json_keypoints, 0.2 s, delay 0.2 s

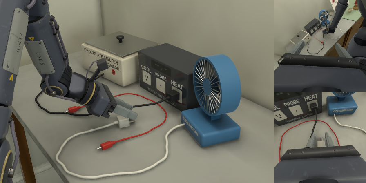R 519 -168 869, 64 -49 -59, -60 -80 0, 34. L 288 232 1211, 51 -73 -46, -86 -38 -34, 110. Camera -118 -667 1347, 71 53 -46, 58 -82 -4
{"right": {"points": [441.8, -109.2, 939.7, 535.2, -146.3, 868.8, 502.9, -189.1, 869.0]}, "left": {"points": [227.0, 319.5, 1266.4, 232.1, 207.4, 1188.8, 343.7, 257.4, 1232.7]}}

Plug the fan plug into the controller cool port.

{"right": {"points": [430.7, -102.2, 936.1, 525.3, -137.6, 865.2, 490.7, -183.7, 865.4]}, "left": {"points": [226.9, 319.6, 1266.4, 232.1, 207.5, 1188.7, 343.7, 257.5, 1232.8]}}
